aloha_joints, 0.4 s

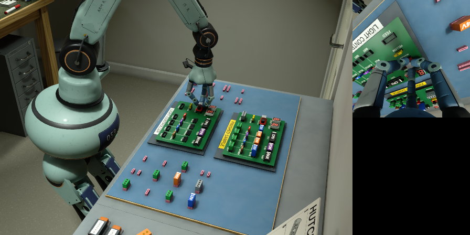R joints -23 17 123 -8 34 0, 349 150 919, 0 -2 -100, 87 49 -1, 8, tips 0 -14 146, 6 4 146, -13 9 145. Torso joints 269. Base. Camera 687 -1028 1684, -28 78 -56, 94 35 1
[-0.402, 0.291, 2.143, -0.134, 0.593, -0.004, 0.06, 0.000, -0.014, 0.146, 0.006, 0.004, 0.146, -0.013, 0.009, 0.145, 0.269, 0.000, 0.000, 0.000]

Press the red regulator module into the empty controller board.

[-0.400, 0.300, 2.143, -0.135, 0.583, -0.005, 0.00, 0.000, -0.005, 0.142, -0.001, 0.000, 0.142, -0.004, 0.002, 0.140, 0.269, 0.000, 0.000, 0.000]
